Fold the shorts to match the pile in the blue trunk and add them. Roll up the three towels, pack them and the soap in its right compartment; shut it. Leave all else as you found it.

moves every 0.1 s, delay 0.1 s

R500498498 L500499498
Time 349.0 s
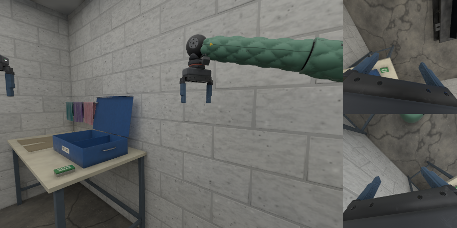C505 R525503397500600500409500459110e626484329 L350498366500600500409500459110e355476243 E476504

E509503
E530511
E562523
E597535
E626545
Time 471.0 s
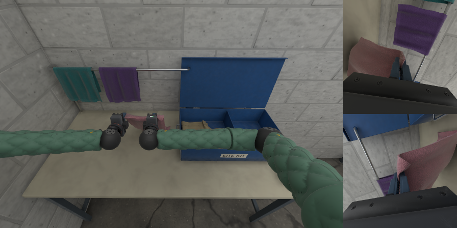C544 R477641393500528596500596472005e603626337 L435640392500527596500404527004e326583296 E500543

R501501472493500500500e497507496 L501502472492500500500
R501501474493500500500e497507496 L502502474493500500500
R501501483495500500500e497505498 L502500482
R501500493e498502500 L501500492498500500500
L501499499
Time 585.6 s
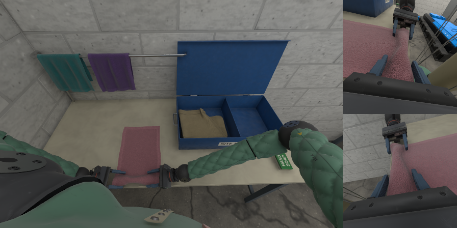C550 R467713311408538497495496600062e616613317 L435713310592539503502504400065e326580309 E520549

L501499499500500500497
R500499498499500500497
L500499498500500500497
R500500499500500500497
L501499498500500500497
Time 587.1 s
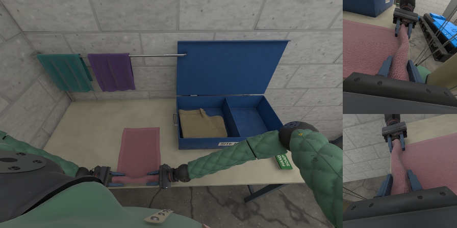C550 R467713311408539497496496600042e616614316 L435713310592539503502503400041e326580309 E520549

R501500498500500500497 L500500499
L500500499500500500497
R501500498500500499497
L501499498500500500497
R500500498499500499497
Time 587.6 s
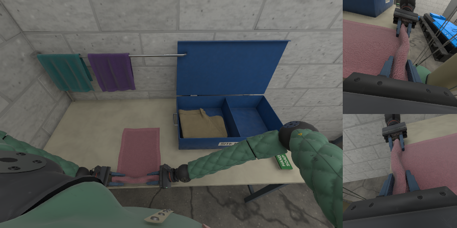C550 R467713311408538497496496600033e616614316 L435713310592539503502504400036e326580309 E520549

L501500498500500501497
R500500498500500500497
L500499499500501500497
R500500498500500500497
L501500498499500500497
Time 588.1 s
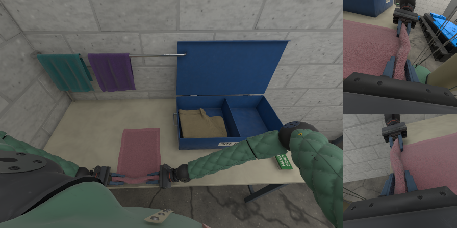C550 R467713311408538498496496600028e616614316 L435713310592539503502504400027e326580309 E520549

R500500498500500499497
L500500498500500501497
R501500498499500500497
L500500499500500500497
R500500498500500499497
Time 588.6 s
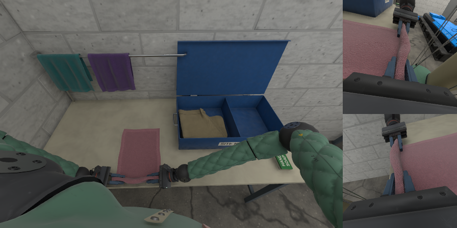C550 R467713311408538498496497600021e616614316 L435713310592539503502504400022e326580309 E520549

L500500498500500501497
R501500498500500499497 L501500498500500501500
L501500498500500501497
hold
L500500499499500500497
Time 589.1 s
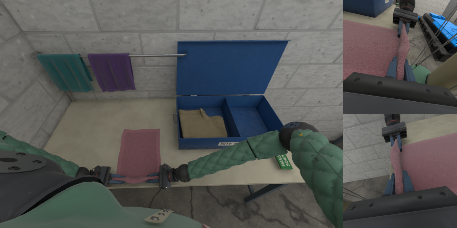C550 R467713311408539498496497600018e616614316 L435713310592539503502504400016e326580309 E520549

hold
hold
R501490500504498504500 L500489500505501497500
R500480502508496509500 L500479502509503493500
R500475504511496511497 L500476504512504490500
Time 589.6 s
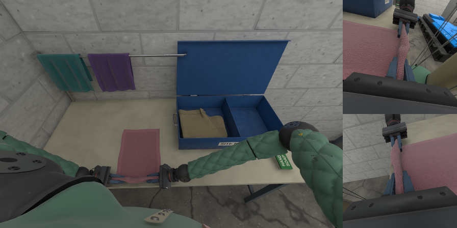C550 R467712311407537497495495600017e616613317 L435712310593537503501505400015e326580309 E520549

R499478504513496510500 L502479506514504490500
R500482505514496510500 L502482506515504491500
R500484506515496510500 L502483506515504492500
R500486506517497509500 L501485506517504492500
R499487507518497507500 L500487507518503493500
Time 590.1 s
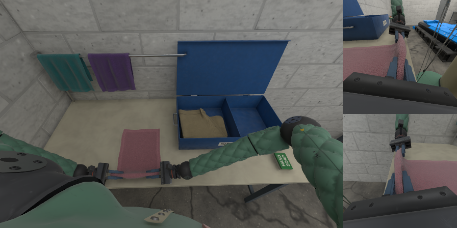C550 R466702314402520497491471595016e616609319 L435702313598521503497529404015e325578308 E520549

R500489506518497506500 L500490506518502495500
R500490506518498506500 L500491505518502496500
R500492505518498506500 L500491505519502496500
R500492504518498505497 L500491505519502496500
R500491505519498505500 L499492504519502497500
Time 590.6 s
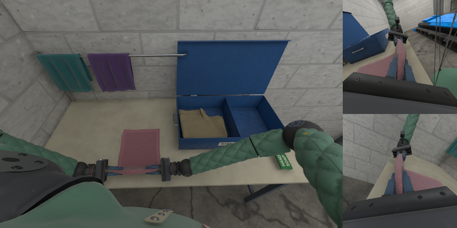C550 R466697318401510497492441580016e619612316 L435697317599510504497559419015e325578308 E520549

R501492505519499504500 L499492504519502497500
R501493504519499504500 L499493505519501497497
R500494504519499504500 L499494504519501497500
R500495504520499504500 L499494504520501498500
R500494504520500503500 L499494505520501498500
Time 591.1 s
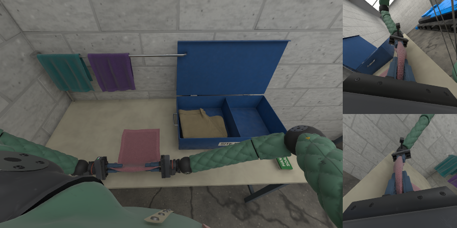C550 R465694321400504497495417556015e621616312 L435694320600504503499583444014e325579307 E520549

R501494504520500503500 L499494505520501498500
R501494504519500503500 L499495504519500499500
R501494504519500502497 L499495504520500500500
R500495504520500501500 L499495504520500500497
R500495504520500501500 L498494504519500500500
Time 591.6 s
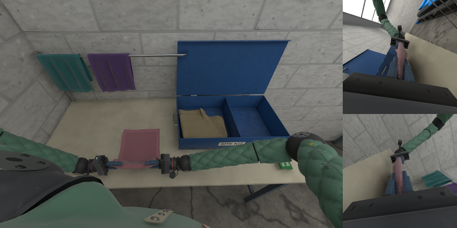C550 R465692324400500497499403524014e623620308 L435691323600501503500597476013e325578307 E520549

R501495504520500501500 L498494504519500500500
R501495505520500501500 L499495504520500501500e501497504
R501495505519500500500 L500495504520500501500
R501495506520500500500 L499494506520501501500
R501495505520500500500 L499495505520501501500
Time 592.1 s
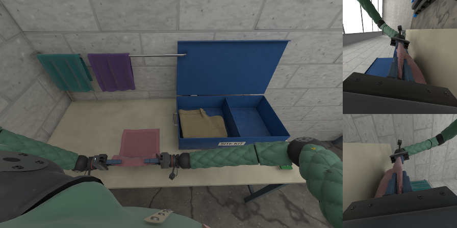C550 R464689327400500497501401489013e624623305 L434689326600500504500599511012e324577308 E520549

R501496505519500501500 L499495505520500501500
R501495505519500501500 L499495505519500500497
R501495505520500501500 L499495505519500500500
R500495506520500500497 L499496505520500501500
R501496505520500500500 L499496505520500501500
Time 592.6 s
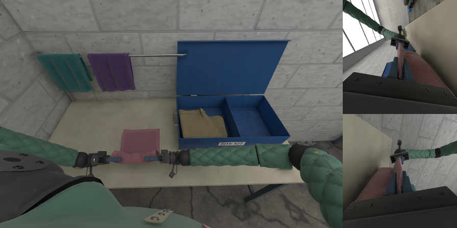C550 R464687330400499497502411455013e626626302 L434687329600500503499590544010e324576307 E520549

R501496505520500500500 L499495505520500501500
R501496504520500501500 L500495505520500501500
R501496505519500501500 L500496504520500501500
R501496504519500501500 L499496504519500501500
R501496504520500500500 L499496504520500501500
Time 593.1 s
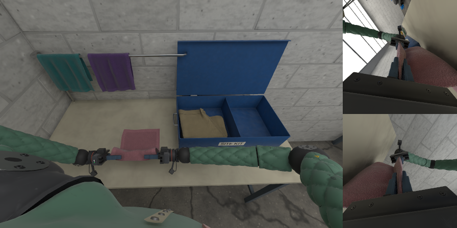C550 R464686333400500497502431427012e626629299 L434686332600500503498568573010e324575306 E520549

R501496503520500500500 L499496503520500501500
R501497503520500500500 L499497502520500501500
R501497502520500501500 L499497502520500501500
R501497502520500501500 L499497502520500501500
R501498501520500501500 L500497501520500501500
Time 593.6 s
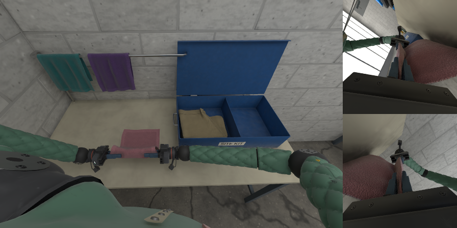C550 R464685336400500497503461408012e626632297 L433685335600500503497539592010e323574306 E520549

R501498501519500501500 L500498500519500501500
R501498499512500500500 L500498499512500500500
L499499499
hold
hold
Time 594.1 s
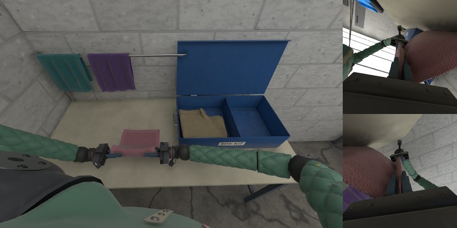C550 R464685336400500497503485401012e626635294 L433684335600500503497514599010e323574306 E520549

hold
hold
R501499499508500500500 L500498498508500501500
R501499499516500501500 L500498498516500501500
R501499498520500501500 L500499498519500501500
R502499498520501501500 L500499499520500501500
